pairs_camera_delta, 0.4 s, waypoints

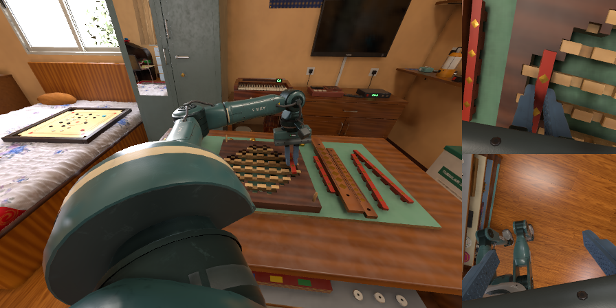R 427 219 -160, 0 82 57, 41 52 -75, 110. L 211 25 611, 15 89 43, -98 8 18, 13. Base. Head 66 35. Camera 1230, 0 -82 -57

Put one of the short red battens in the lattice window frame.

R: position x=+0 y=-1 z=+0 | L: position x=+0 y=+8 z=+6 grip=-6 | base forward=+0 left=+0 turn_left=+0.0
